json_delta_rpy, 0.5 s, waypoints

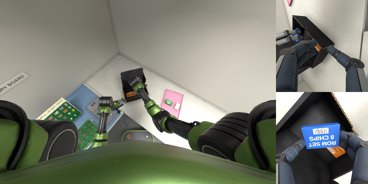R 557 -4 90, -4 -3 -100, -95 32 2, 69, tips 0 -44 145, 12 43 147, -12 43 147. L 398 132 120, 43 -56 -71, -43 56 -71, 22, tips 0 20 145, 12 -19 147, -12 -20 147. Base. Head 0 63. Camera 96 2 938, 45 0 -89, 0 -100 0

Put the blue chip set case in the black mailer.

{"right": {"position": {"x": 10.7, "y": -4.1, "z": -68.4}, "rotation": {"roll": 2.0, "pitch": -2.1, "yaw": 4.4}, "grip": 0.43, "thumb": {"thumb_x": 0.0, "thumb_y": 9.6, "thumb_z": -0.7}, "index": {"index_x": 0.0, "index_y": -7.8, "index_z": -0.6}, "middle": {"middle_x": 0.0, "middle_y": -8.0, "middle_z": -0.3}}, "left": {"position": {"x": -0.4, "y": -0.6, "z": 0.2}, "rotation": {"roll": 0.0, "pitch": -0.1, "yaw": 0.0}, "thumb": {"thumb_x": 0.0, "thumb_y": 0.1, "thumb_z": 0.0}, "index": {"index_x": 0.0, "index_y": -0.1, "index_z": -0.1}, "middle": {"middle_x": 0.0, "middle_y": -0.3, "middle_z": 0.0}}, "base": {"forward": 0.2, "left": 0.0, "turn_left": 0.0}, "head": {"pan": 0.2, "tilt": 0.0}}
